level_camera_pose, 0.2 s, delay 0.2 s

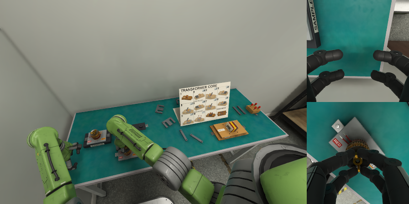R -171 725 310, 0 100 0, 46 1 89, 2, tips 18 -11 147, 18 6 147, -18 11 147, -18 -7 147. L -430 683 221, 0 100 0, 22 0 -98, 44, tips 19 30 131, 18 -30 131, -18 -30 131, -18 30 131. Base. Head -12 46. Camera 811, 0 72 69, 100 0 0
R457681328500600500546501589002t500500500i500500500m500500500r500500500 L392671305500600500522500402044t500500500i500500500m500500500r500500500 B500500500 E500500

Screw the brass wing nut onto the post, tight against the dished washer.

R457678328500600499546501589024t501488499i500514500m500511499r500486499
